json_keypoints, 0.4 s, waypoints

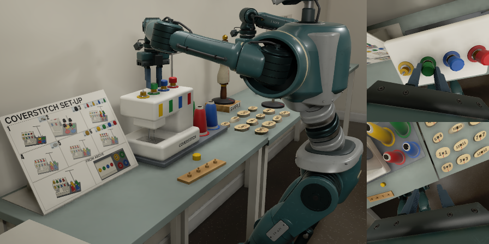R 361 -323 299, 1 0 -100, -18 -98 0, 46. L 557 61 274, 0 1 -100, -44 -90 -1, 31. Base. Camera -335 1295 599, 50 -81 -30, -85 -53 0
{"right": {"points": [359.5, -322.5, 419.5, 366.6, -290.2, 299.5, 355.0, -354.9, 299.4]}, "left": {"points": [557.2, 60.5, 394.5, 546.1, 38.3, 274.3, 568.5, 84.1, 274.6]}, "base": [0.0, 0.0, 0.000]}

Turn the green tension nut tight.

{"right": {"points": [359.5, -322.8, 419.4, 366.6, -290.4, 299.5, 355.0, -355.1, 299.3]}, "left": {"points": [556.8, 59.0, 394.5, 541.9, 30.3, 274.3, 572.0, 89.1, 274.7]}}
